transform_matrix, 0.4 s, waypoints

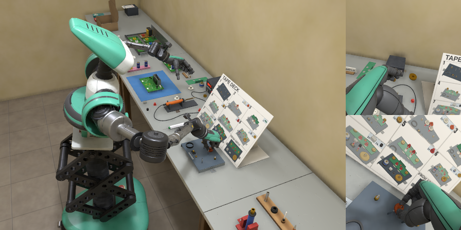R 540 -187 39, 6 2 -100, 97 22 6, 0, tips 16 36 124, 16 58 125, 7 45 63, -10 43 56, -22 42 51. L 499 229 221, 37 -58 -72, -81 -58 5, 96, tips 15 12 123, 21 -106 124, 4 -106 125, -13 -107 122, -28 -104 102. Base. Camera 127 -1288 1096, 16 79 -60, 98 -19 2
right matrix: -0.223 0.973 0.056 0.540 0.975 0.222 0.018 -0.187 0.005 0.059 -0.998 0.039; gripper: 0.000; thumb: 0.016 0.036 0.124; index: 0.016 0.058 0.125; middle: 0.007 0.045 0.063; ring: -0.010 0.043 0.056; little: -0.022 0.042 0.051
left matrix: 0.447 -0.813 0.373 0.499 -0.568 -0.580 -0.583 0.229 0.691 0.049 -0.721 0.221; gripper: 0.096; thumb: 0.015 0.012 0.123; index: 0.021 -0.106 0.124; middle: 0.004 -0.106 0.125; ring: -0.013 -0.107 0.122; little: -0.028 -0.104 0.102
base: 0.000 0.000 0.000

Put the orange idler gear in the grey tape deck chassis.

right matrix: -0.223 0.973 0.056 0.540 0.975 0.222 0.018 -0.187 0.005 0.058 -0.998 0.038; thumb: 0.017 0.047 0.121; index: 0.018 0.048 0.122; little: -0.021 0.041 0.052
left matrix: 0.489 -0.723 0.487 0.483 -0.400 -0.683 -0.611 0.285 0.775 0.104 -0.624 0.190
